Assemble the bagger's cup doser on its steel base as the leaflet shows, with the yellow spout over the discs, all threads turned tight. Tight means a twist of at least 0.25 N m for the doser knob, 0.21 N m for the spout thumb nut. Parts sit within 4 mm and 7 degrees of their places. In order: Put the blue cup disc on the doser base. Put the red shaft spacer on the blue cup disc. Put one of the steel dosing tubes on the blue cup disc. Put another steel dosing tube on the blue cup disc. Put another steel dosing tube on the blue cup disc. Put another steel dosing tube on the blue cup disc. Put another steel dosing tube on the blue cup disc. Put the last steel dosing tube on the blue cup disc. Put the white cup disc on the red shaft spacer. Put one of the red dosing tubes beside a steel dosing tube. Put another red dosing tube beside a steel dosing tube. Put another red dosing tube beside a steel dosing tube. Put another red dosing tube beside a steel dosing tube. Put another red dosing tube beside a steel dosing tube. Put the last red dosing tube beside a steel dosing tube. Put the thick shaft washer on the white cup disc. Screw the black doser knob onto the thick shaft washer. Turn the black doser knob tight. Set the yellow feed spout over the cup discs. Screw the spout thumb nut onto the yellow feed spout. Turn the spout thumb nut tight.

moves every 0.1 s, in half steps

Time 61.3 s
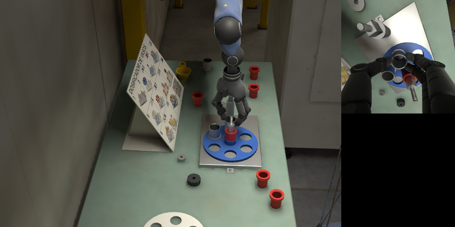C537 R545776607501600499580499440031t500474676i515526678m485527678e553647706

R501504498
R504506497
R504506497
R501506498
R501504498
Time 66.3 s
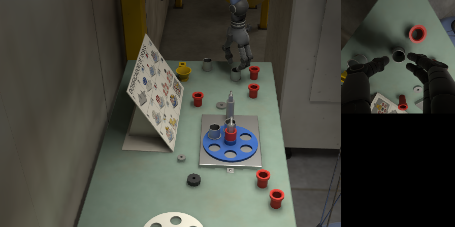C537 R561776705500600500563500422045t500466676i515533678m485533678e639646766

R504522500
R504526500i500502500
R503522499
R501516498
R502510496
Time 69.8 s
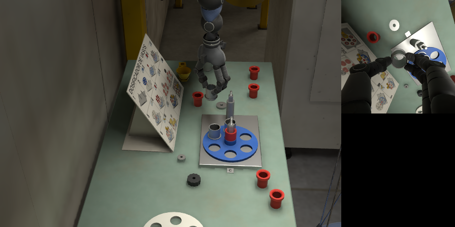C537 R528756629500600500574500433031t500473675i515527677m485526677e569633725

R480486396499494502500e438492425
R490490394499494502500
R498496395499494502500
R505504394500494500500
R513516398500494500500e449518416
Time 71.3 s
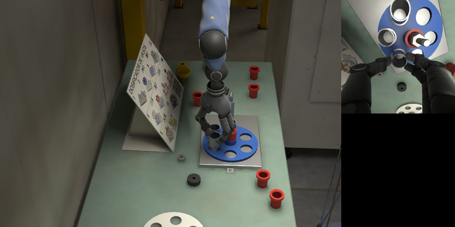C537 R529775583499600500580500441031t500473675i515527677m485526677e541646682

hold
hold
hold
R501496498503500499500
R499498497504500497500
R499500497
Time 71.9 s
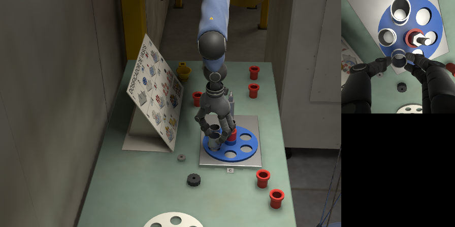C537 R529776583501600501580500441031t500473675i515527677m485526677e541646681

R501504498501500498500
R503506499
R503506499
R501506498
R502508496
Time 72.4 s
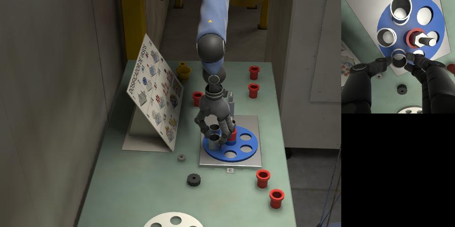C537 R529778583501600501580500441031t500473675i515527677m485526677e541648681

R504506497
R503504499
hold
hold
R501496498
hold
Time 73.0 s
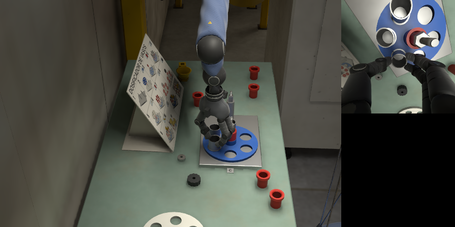C537 R529779583501600501580500441031t500473675i515527677m485526677e541649681

hold
R504498497
Rt500522492i500482494m500482495
Rt500510497i500492498m500492498
R503500499t500499500i500501500m500501500
R503500499500502500500t500498500i500502500m500502500
Rt500497500i500503500m500503500
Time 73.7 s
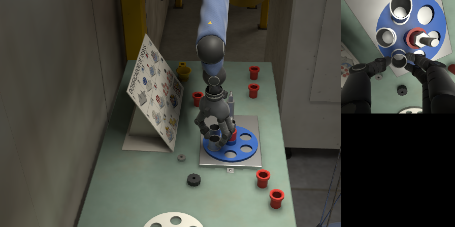C537 R529779583501600501580500440035t500471676i515528678m485528678e541649681

R503500499500502500500t500497500i500503500m500503500
hold
R502482496i500502500m500502500
R502464496502498501500t500498500m500502500
R493448514502496501500i500502500
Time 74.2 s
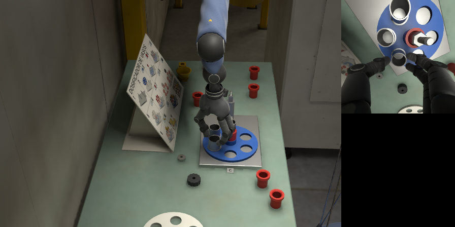C537 R529776583501600501580500440041t500468676i515532678m485532678e541647681

R481438540500496500500t500498500
R471446566498496499500t500498501e530458567
R463462584500494500500
R461476592500494500500
R462482595500494500500
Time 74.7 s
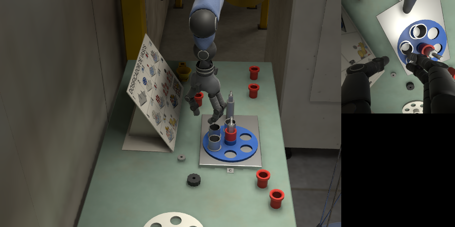C537 R520764602501600500583500444045t500465677i515533678m485532678e549638698

R470488596500494500500e544486571
R476490599502494501500
R484492601502494501500
R494494603502494501500
R502498605502494501500e558498574
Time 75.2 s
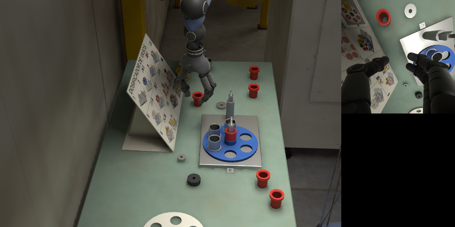C537 R514762630501600500586499449045t500465677i515533678m485532678e562635718

R509500604500494500500e562496571
R517500601500494500500e566500571
R524500600502492501500e569504570
R528502600502492501500e571506566
R530504600502492501500e572506563
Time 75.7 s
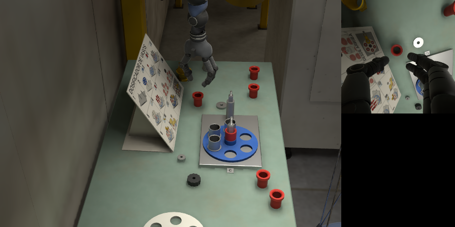C537 R519763659500600500589500455045t500465677i515533678m485532678e581635737

R531506599500492500500e576508560
R531506599500492500500e576506555
R531506599502492501500
R527506599502492501500
R524510600500492500500
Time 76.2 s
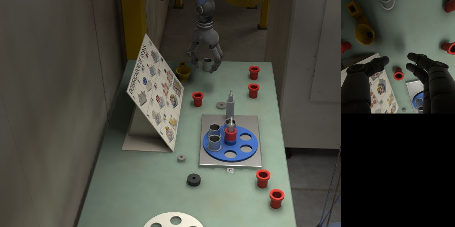C537 R526766687500600500593500462045t500465677i515533678m485532678e602637752

R521512601500492500500
R519512602502492501500e563508532
R514514602502492501500e556506526
R509514595502492501500e544508519
R507516587502492501500
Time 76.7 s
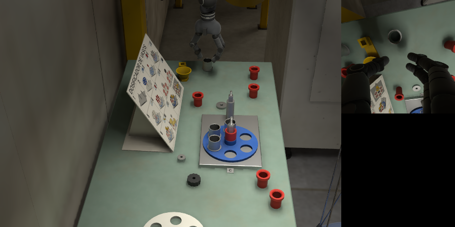C537 R531770715500600500595500470045t500465677i515533678m485532678e619639760

R505514569
R505514546
R502512523e506518505
R501510507e500520500
R504510500e498516499
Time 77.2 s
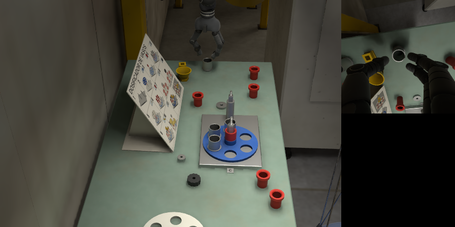C537 R531775727500600500596500472045t500465677i515533678m485532678e624643762

R504506497
R501498498
hold
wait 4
R502496496
hold
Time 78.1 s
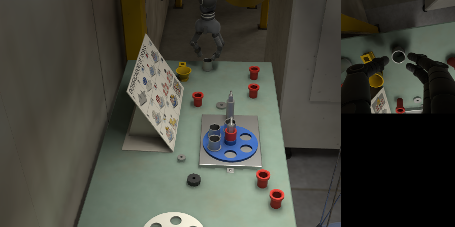C537 R531776727500600500596500472045t500465677i515533678m485532678e624644762

hold
R503508499t500498500i500502500m500503500
R502522501
R500526500
R503522499
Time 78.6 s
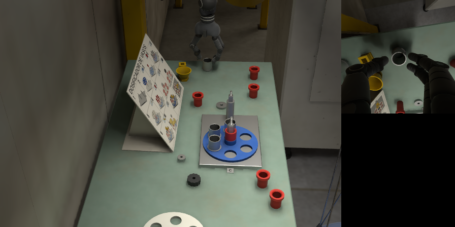C537 R531780727500600500596500472049t500464677i515535678m485535678e623645762

R503514499500500500500
R503508499
hold
hold
hold
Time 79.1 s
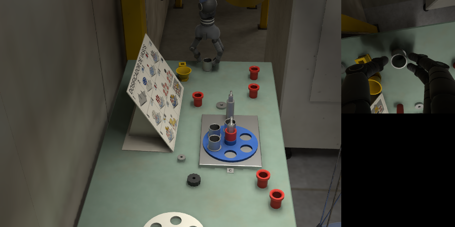C537 R531783727500600500596500472049t500463677i515535678m485535678e622646761

Rt500509500i500492500m500492500
Rt500512500i500489500m500489500
Rt500507500i500494500m500493500
Rt500506498i500495499m500495499
Rt500515494i500489496m500490496
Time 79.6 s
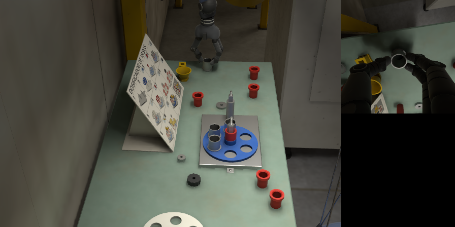C537 R531783727500600500596500472034t500471677i515528678m485528678e622646761

Rt500524490i500482494m500482494
R502488492t500524490i500481494m500482494
R504474482t500525490i500480494m500480494
R505460461500498500500
R507450433500496500500e487484494
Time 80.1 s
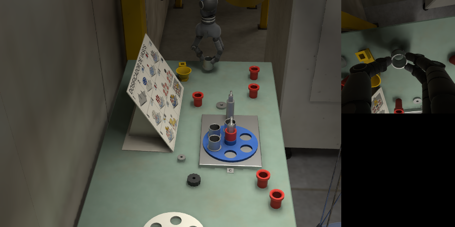C537 R532778721500600500596500473031t500474675i515527677m485527677e622645762

R507448410500494500500e477482492
R505450401500492500500e468484487
R501452399501492498500e458488482
R497452399500492500500e451484477
R495456398498492499500
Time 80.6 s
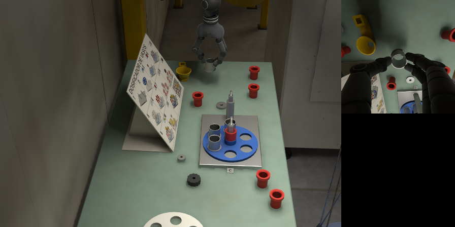C537 R532765695499600501598501479031t500474675i515527677m485527677e613640758

R490456398498494499500
R486458398499494497500
R482460397499492497500e427478457
R478462397500492500500e425474452
R477462399500492500500
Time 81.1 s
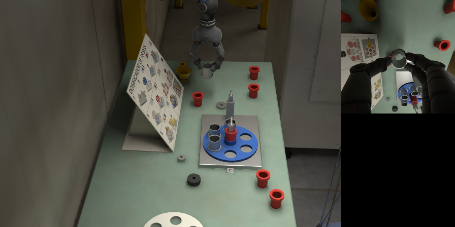C537 R526755667500600501599501486031t500474675i515527677m485527677e594634747

R477464399500492500500
R475468398498492499500e429478440
R476470396498492499500e427456430
R479470395500492500500e431456430
R486472394500492500500e436472430
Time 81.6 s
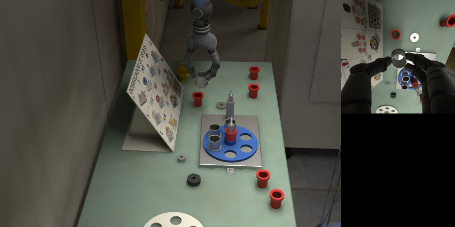C537 R520748639500600501600500494031t500474675i515527678m485527677e573625728

R493476393500492500500e438488429
R499478394499492502500e444492432
R510482394497492501500e450492432
R520486392498492499500e451494431
R530492393500492500500e452500429
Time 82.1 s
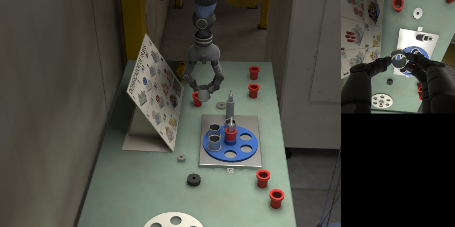C537 R521744610500600500600500501031t500474675i515527678m485527677e557621708

R540502397500492500500e455506430
R548510403500492500500e458512429
R554518408500492500500e460518430
R556530414498492499500t500524491i500480493m500480493e464526436
R555546420498492499500
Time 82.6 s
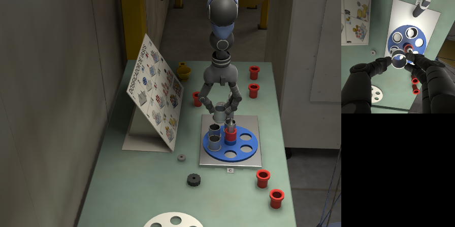C537 R535750585500600501600500509031t500474675i515527677m485527677e545624687

R550562431499492502500
R543574447500492500500
R530582463498492499500
R517574477e490558475
R509554491e495540487
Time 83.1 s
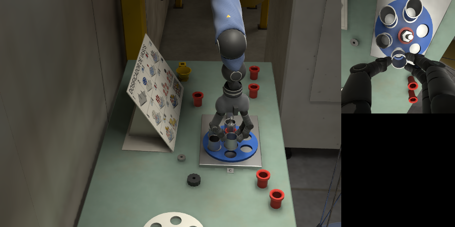C537 R543771574500600501599500515031t500474676i515527677m485527677e538639672

R504532495
R503518499t500523491
R504512500
R501506498
R501502498
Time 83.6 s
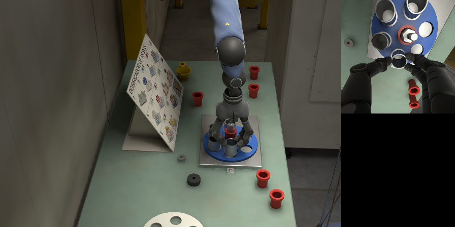C537 R543776574500600500599500515031t500474676i515527677m485527677e537644671

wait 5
R503498499
hold
hold
hold
R501496498
R499498497503500499500
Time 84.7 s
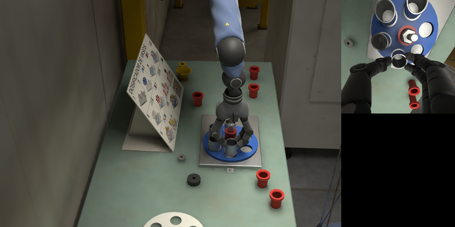C537 R543776574500600500599500515031t500474676i515527677m485527677e537644672

R497500496504500497500
R500504496
R501506498
R503506499
R503504499
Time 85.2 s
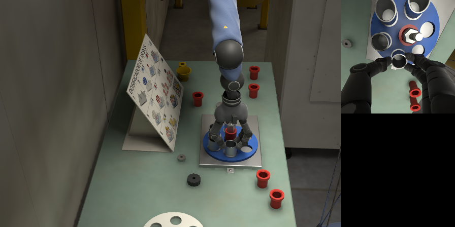C537 R542778574501600501599499515031t500474676i515527677m485527677e537645670

R503504499
R503504499
R503504499
hold
hold
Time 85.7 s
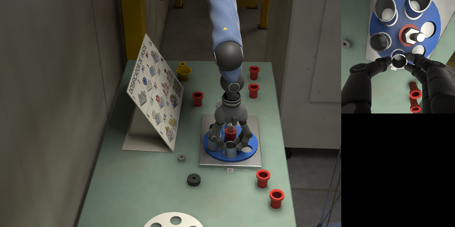C537 R542779574501600501599499515031t500473676i515526677m485527677e537646670

R503496499
hold
R501498498
hold
Rt500514495i500488496m500488496
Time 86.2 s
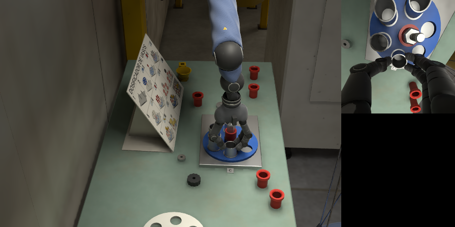C537 R542779574501600501599499515031t500473676i515526677m485527677e537646670

R503500499t500502500i500498500m500498500
R503500499500502500500t500499500i500501500m500501500
Rt500498500i500503500m500503500
Rt500497500i500504500m500504500
R502500496500502500500
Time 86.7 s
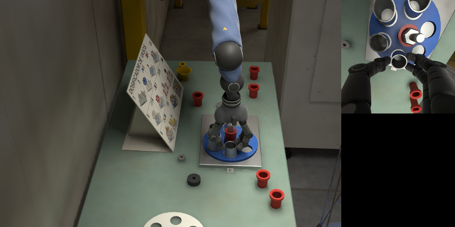C537 R542779574501600501599499514038t500470676i515530678m485530678e537647670

R502490496t500498500
R502470496500498500500t500498500i500502500
R502448501500496500500t500498500m500501500
R502424510500494500500t500498500
R500410524500494500500t500498500i500501500m500501500e516434536
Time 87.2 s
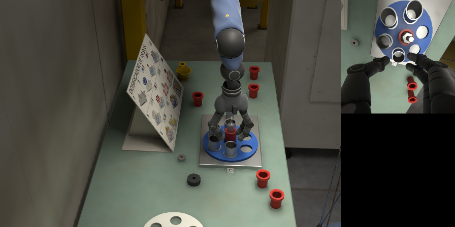C537 R542766576501600500599499517043t500467676i515532678m485532678e538640673

R499410544500494500500
R496418565500492500500
R495434582500490500500m500501500
R492450591501492498500e550464592
R492462598503492499500e553472594
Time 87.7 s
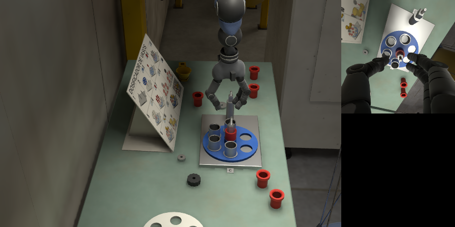C537 R540749597501600500597499524045t500466676i515533678m485533678e548624694

R491472600503490499500e558482598
R490480601500490500500e564488594
R487488602500492500500
R483492602502492501500
R480496603503492499500
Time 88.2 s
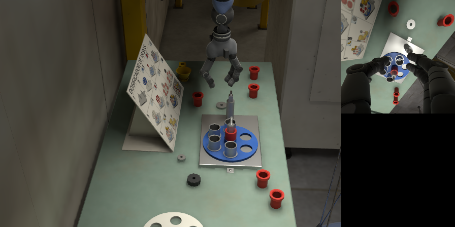C537 R536745626500600500595499532045t500466676i515533678m485533678e566622719

R478500603503492499500e563508572
R476504599502492501500e563508567
R472506597501492503500e563510563
R469510598500490500500e560512557
R466510597500490500500e550512544
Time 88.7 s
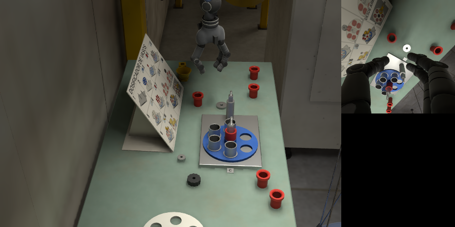C537 R528747654501600500591499541045t500466676i515533678m485533678e583624737

R462512595502492501500
R457514592504492502500
R452518592502492501500
R449520589501492503500e524514520
R448520588501490503500e513510510
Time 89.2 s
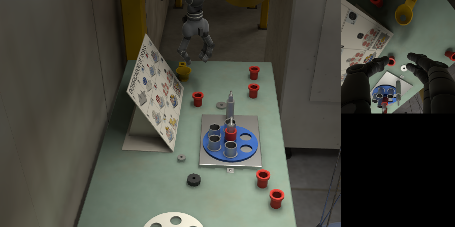C537 R515753680501600500588499548045t500466676i515533678m485533678e592627744

R445520585501490503500e505508504
R443522584501492503500e495514497
R440524580501492503500
R439526578502490501500
R437528577504490502500
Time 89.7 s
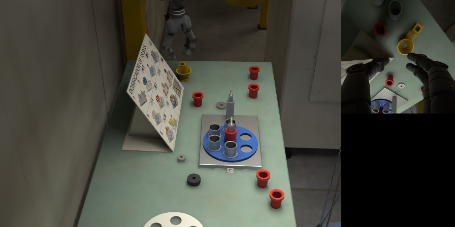C537 R498760703502600499583499556045t500466676i515533678m485533678e591630744

R436528576503492504500
R436530574501492503500
R434530571501492503500e460538472
R437534563503492504500e457546469
R450534554503494504500
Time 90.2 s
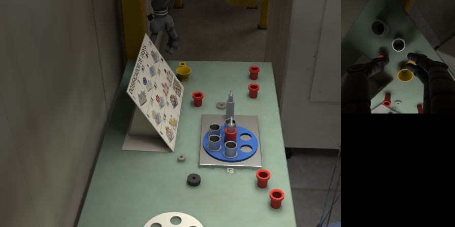C537 R481770723501600500578499562045t500466676i515533678m485533678e581638737

R465528537
R480520519
R493514506
R498510499
R502506496
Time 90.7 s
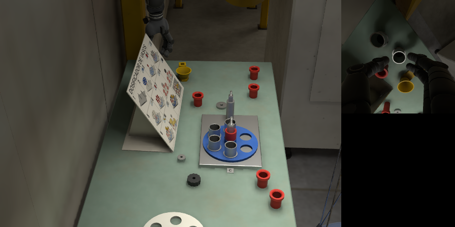C537 R476775728500600500578500563045t500466676i515533678m485533678e577642734

R502502496
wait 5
R504496497
hold
hold
R505508498t500498500i500502500m500502500
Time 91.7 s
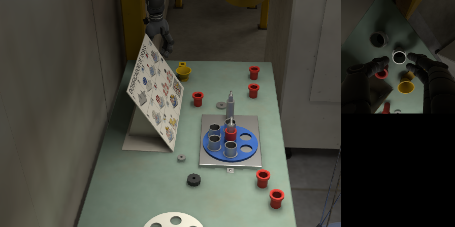C537 R476776728500600500578500563045t500466676i515533678m485533678e577642734

R507520499
R507526499
R503520499
R501514498
R504508497
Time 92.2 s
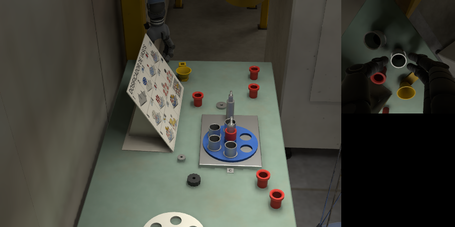C537 R477782728500600500578500563048t500464676i515534678m485535678e576646733

R504502497
hold
hold
Rt500503500i500496500m500497500
Rt500511500i500489500m500489500
Rt500506499i500496499m500496499
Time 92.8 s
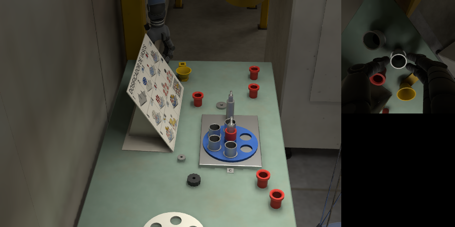C537 R477783728500600500578500563037t500469676i515529678m485529678e576646733

Rt500501500i500498500m500499500
Rt500501500i500499500m500499500
Rt500512497i500490498m500491498
Rt500523492i500483495m500482495
Rt500523492i500482495m500483495
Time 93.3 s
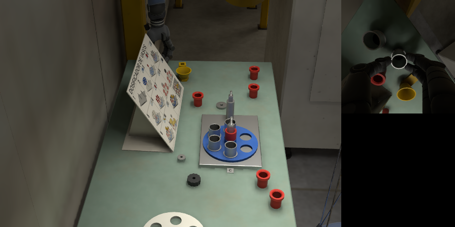C537 R477783728500600500578500563032t500473676i515527677m485527677e576646733

R504494497t500522492i500482495m500483495
R505478494m500482495
R510458489t500522492i500481494
R529444472500498500500t500524491i500480493m500480494
R549440452498496499500
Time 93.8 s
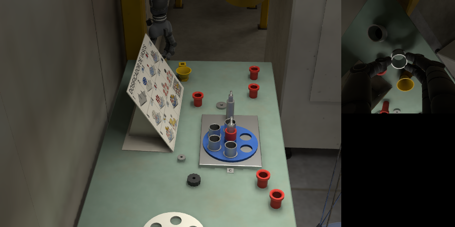C537 R481775724499600500577500563031t500473676i515526678m485527678e580642736

R564446439498494499500
R573458430500494500500t500523491e537478529
R576468427501494498500e535480525
R579474427499492497500e530488521
R581480427499492497500
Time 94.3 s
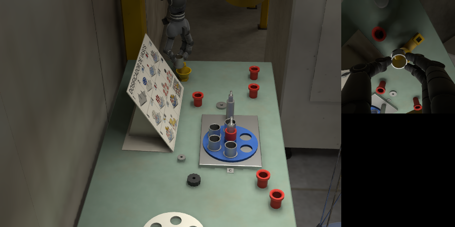C537 R501766705499600501573500568031t500473676i515526678m485527678e592636745

R582480428499494497500
R583484431499494497500
R583484431498492499500
R584486429498492499500e521498512
R586488430499492497500e515500509
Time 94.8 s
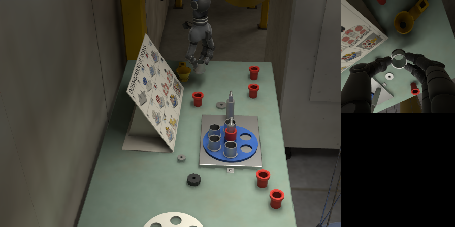C537 R523762687499600501568500573031t500473676i515526678m485527678e600635751

R584490429499492497500e512502508
R582492428499494497500e506500505
R581494427499494497500e498502499
R578494424499492497500e491500496
R575494420499492497500
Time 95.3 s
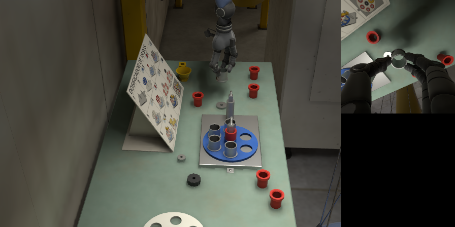C537 R545761667499600501563500577031t500473676i515526678m485527678e601634751

R570494416498492499500
R563498413498492499500
R557500407499492497500e442502459
R546500402499492497500e428496446
R537500398498492499500e423500437
